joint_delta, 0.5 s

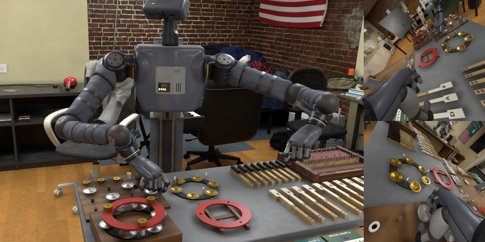R joints 41 33 -50 96 68 -67 -24, 513 -82 14, -4 1 -100, 38 93 0, 31, tips 15 15 108, 16 79 109, 6 44 74, -10 41 66, -21 39 59. L joints 55 63 -46 79 102 -75 -53, 559 385 132, 0 0 -100, -50 87 0, 31, tips 16 -15 107, 16 -79 108, 6 -44 74, -9 -40 66, -21 -39 59. Torso joints 673. Base. Camera 1655 -98 584, -96 9 -27, 9 100 3

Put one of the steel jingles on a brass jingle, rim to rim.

R500502501502501499500488t502508498i502492499m500500500r500500500l500500500 L500500500500500500500499t500500500i500500500m500500500r500500500l500500500 B500500500
